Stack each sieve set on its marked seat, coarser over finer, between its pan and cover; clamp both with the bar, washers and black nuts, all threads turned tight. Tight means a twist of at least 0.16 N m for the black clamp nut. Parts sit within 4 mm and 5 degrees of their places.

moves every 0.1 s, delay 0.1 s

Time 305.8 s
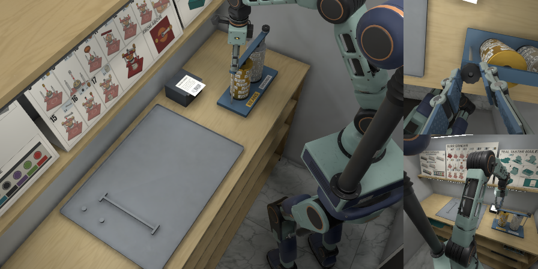C554 R531748514499600500520500598031e587643456

R501499500500516499500
hold
hold
R501499500501499500510
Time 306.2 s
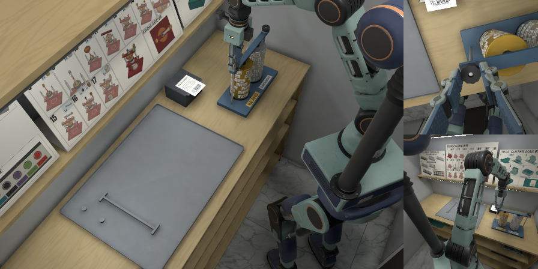C554 R531748514499600500550501587031e585643455

R501499500501499500508
hold
hold
R499500500500497500500
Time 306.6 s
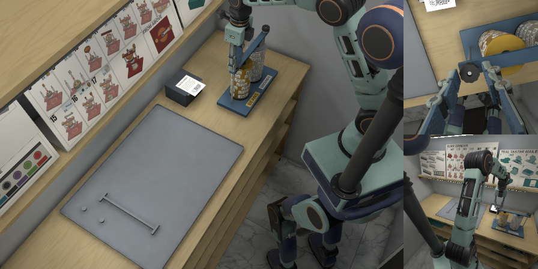C554 R531748514499600501549500587039e585643455

R500500500499482500500
R500500500499466499500
R500501500500454499500
R499500499500447500500
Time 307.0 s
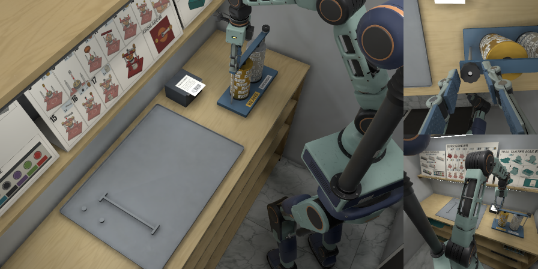C554 R531748514500600500525500597039e586643456

R500500500500445500500
R501500501500445500500
R500500500499444500500
R500500500499444500500
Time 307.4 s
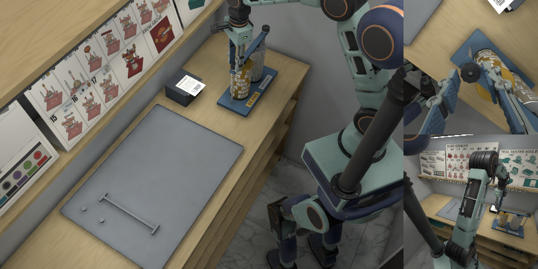C554 R531748514500600501447499585039e589642459

R500500500499445500500
R500500500500445500500
R500500500500444500500
R500500500500444500500
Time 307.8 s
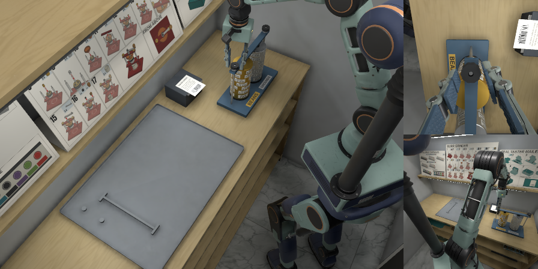C554 R531748514500600501402499517039e593643463

R500500500499444500500e510502512
R500500500499444500500
R500500500500445500500
R500501499500445500500
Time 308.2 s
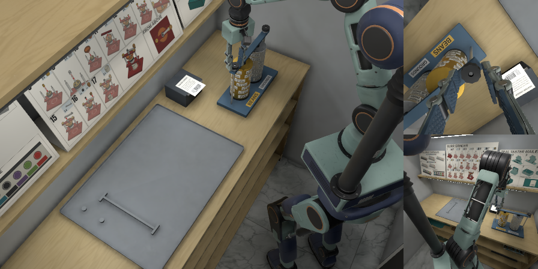C554 R531748514499600500422500438039e597643467

R500501500500445500500
R500500500499445500500
R500500500499444500500
R500500500500444500500
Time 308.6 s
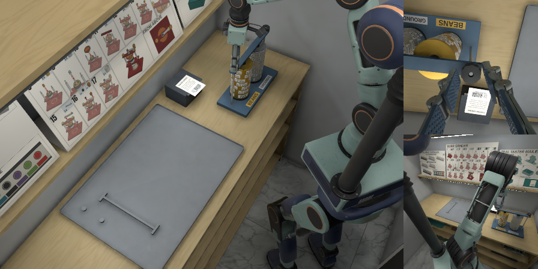C554 R531748514499600500493500400039e600644471

R500500500500444500500
R500500500500445500500
R499500500500445500500
R500500500500445500500
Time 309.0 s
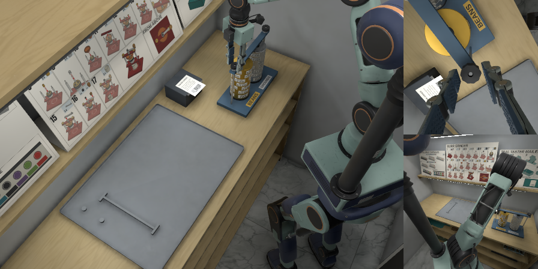C554 R531748514500600500570501428039e603646476

R500500500500444500500e511508515
R500500500500445500500
R500501500500450500500
R500500500500458500500
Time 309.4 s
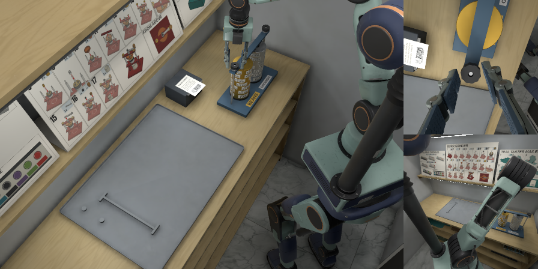C554 R531748514500600501600500503039e607649482

R500500500500475500500
hold
hold
R500500500499501500487
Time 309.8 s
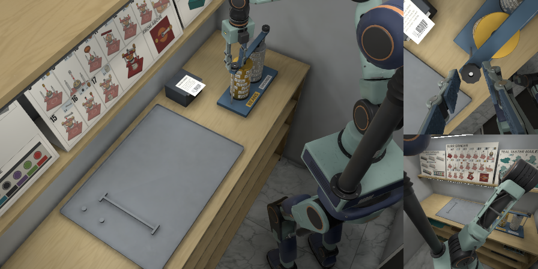C554 R531748514500600501591500542039e609651485

hold
R500500500500500500500
hold
R500500500500503500500
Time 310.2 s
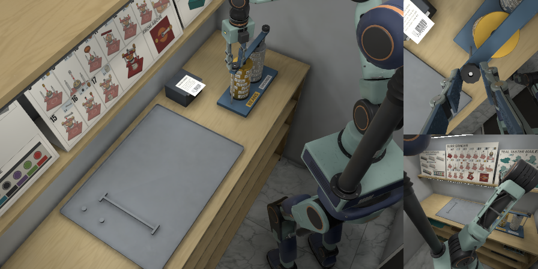C554 R531748514500600500591500542031e609651485

R500500500500519500494
R500500500500537500500
R500500500500548500500
R500500500500553500500
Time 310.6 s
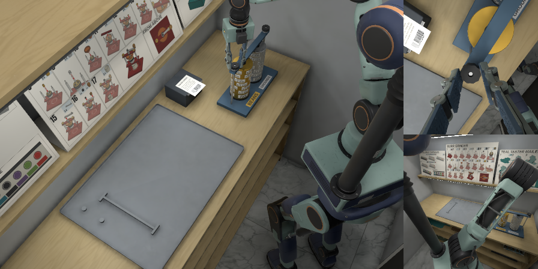C554 R531748514499600500599501515031e608650483

R500500500500555500500
R500500500500556499500
R500500500501556499500
R500500500501555500500
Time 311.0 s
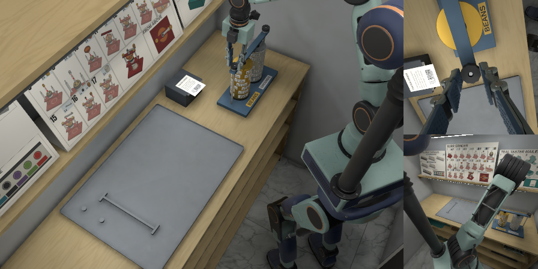C554 R531748514499600500578501438031e604646477

R500500500500555500500
R500500500500555500500
R500500500500556500500
R500500500500556500500
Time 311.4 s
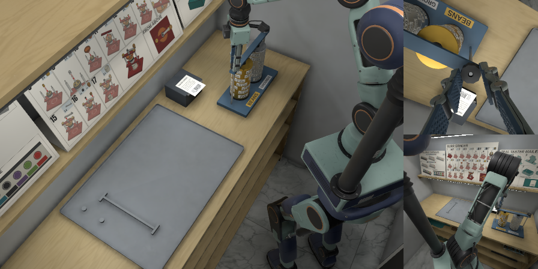C554 R531748514499600500507500400031e600644472

R500500500500555500500
R500500500500555500500
R500500500500556499500
R500499500500556499500
